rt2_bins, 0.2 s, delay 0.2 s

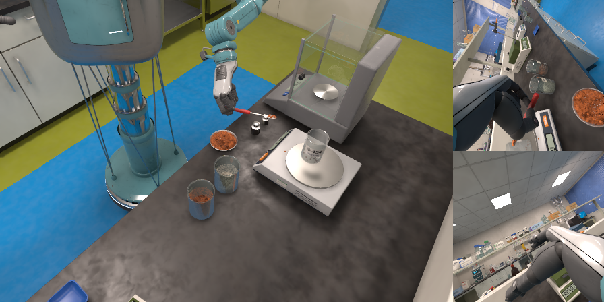R 495 -78 486, 9 99 -10, 92 -5 38, 96, tips 15 -12 123, 21 106 124, 4 106 125. L 413 396 168, 21 42 -88, -93 38 -4, 1, tips 18 -34 107, 19 -55 108, 7 -45 65. Camera 1074 281 780, -64 10 -76, 11 99 4

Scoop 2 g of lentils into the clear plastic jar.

0 128 128 128 128 128 128 0 128 128 128 128 128 128 128 128 128 139 150 127 127 129 123 254 128 128 128 128 128 128 128 128 128
